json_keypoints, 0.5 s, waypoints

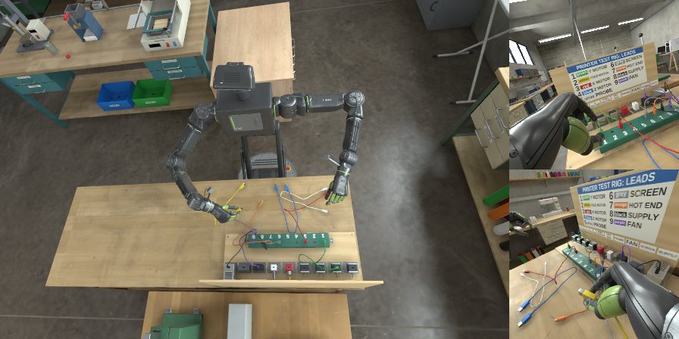R 524 -61 172, -36 59 -73, 86 52 0, 1, tips 19 35 124, 16 57 125, 7 45 62, -10 43 56, -22 42 51. L 498 386 226, 42 -45 -78, -88 0 -48, 13, tips 15 -27 124, 15 -67 125, 7 -44 74, -10 -41 66, -21 -39 59. Base. Camera 938 236 1492, -44 -14 -89, -2 99 -15
{"right": {"points": [566.7, -131.5, 259.0, 515.2, -66.2, 171.9, 533.1, -55.4, 171.9], "thumb": [19.3, 35.0, 124.5], "index": [16.3, 57.0, 125.4], "middle": [6.6, 44.8, 62.2], "ring": [-9.8, 42.9, 55.7], "little": [-22.3, 42.0, 50.6]}, "left": {"points": [446.8, 440.5, 320.4, 483.2, 386.2, 218.4, 512.3, 386.1, 234.2], "thumb": [14.8, -27.3, 124.0], "index": [15.1, -66.8, 125.1], "middle": [6.7, -43.9, 74.5], "ring": [-9.8, -40.6, 65.9], "little": [-21.1, -39.2, 59.4]}, "base": [0.0, 0.0, 0.000]}

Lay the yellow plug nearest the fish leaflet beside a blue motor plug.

{"right": {"points": [523.5, -31.4, 233.0, 454.7, 17.3, 147.0, 468.0, 32.2, 147.1], "thumb": [19.4, 46.0, 121.6], "index": [17.8, 47.9, 122.4], "middle": [6.5, 44.8, 62.0], "ring": [-10.7, 42.5, 56.0], "little": [-22.0, 42.0, 50.4]}, "left": {"points": [446.8, 440.4, 320.1, 483.0, 386.1, 218.0, 512.4, 386.0, 234.0], "thumb": [14.8, -27.6, 124.1], "middle": [6.6, -44.1, 73.9], "ring": [-9.8, -40.6, 66.2], "little": [-21.5, -39.5, 59.0]}, "base": [-0.1, -0.1, 0.000]}
